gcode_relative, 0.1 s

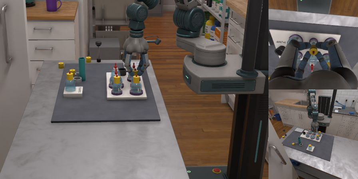R 393 13 99, 1 0 -100, 65 76 1, 29, tips 0 -23 157, 24 0 158, 0 25 157, -23 0 158. Camera 539 1809 743, -7 -92 -38, -100 7 2

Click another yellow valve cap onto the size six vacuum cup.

G91 G1 X0.0 Y0.0 Z0.0 A0.0 B0.0 C0.0 S43.9
M100 (index) -1.0 0.0 0.4
M100 (middle) 0.0 -1.6 0.4
